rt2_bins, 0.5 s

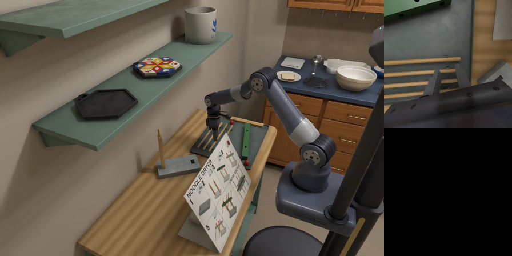R 563 -147 944, -16 10 -98, -24 96 14, 33. Base. Camera 139 984 1865, 37 -73 -58, -90 -44 -2

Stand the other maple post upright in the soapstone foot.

0 89 62 125 100 188 97 180 128 128 128
